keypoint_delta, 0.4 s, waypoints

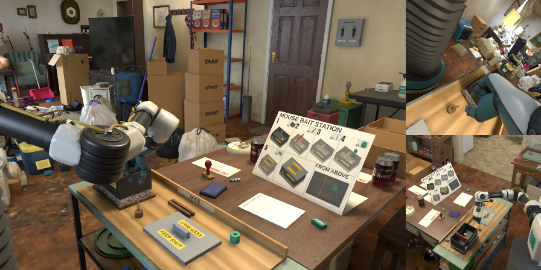R -212 460 918, 0 100 1, -93 -1 37, 12, tips 15 27 125, 15 65 126, 6 43 74, -10 40 66, -21 39 60. Base. Camera 600, 0 32 95, 100 -1 0

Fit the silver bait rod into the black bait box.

R505532491498499501506499494t500503500i500499500m501500500r501500500l500501500 B500500500
